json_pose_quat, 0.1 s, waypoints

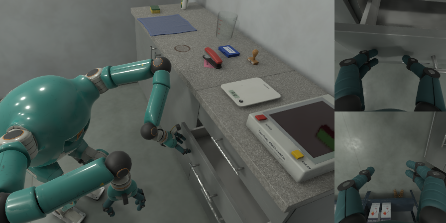R 565 -225 153, 0 0 -100, 71 71 0, 70, tips 0 -45 146, 12 43 147, -12 43 147. L 616 210 49, 53 54 -66, 72 -70 0, 54, tips 0 36 145, 12 -35 147, -12 -35 147. Camera 840 -555 927, -30 70 -65, 91 41 3
{"right": {"position": [0.565, -0.225, 0.153], "rotation": [0.001, 0.382, 0.924, 0.000], "gripper": 0.070, "thumb": [0.000, -0.045, 0.146], "index": [0.012, 0.043, 0.147], "middle": [-0.012, 0.043, 0.147]}, "left": {"position": [0.616, 0.210, 0.049], "rotation": [0.159, -0.838, -0.354, -0.383], "gripper": 0.054, "thumb": [0.000, 0.036, 0.145], "index": [0.012, -0.035, 0.147], "middle": [-0.012, -0.035, 0.147]}}

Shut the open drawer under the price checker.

{"right": {"index": [0.012, 0.042, 0.147], "middle": [-0.012, 0.042, 0.147]}, "left": {"position": [0.655, 0.250, 0.051], "rotation": [0.162, -0.836, -0.348, -0.392], "index": [0.012, -0.036, 0.147]}}
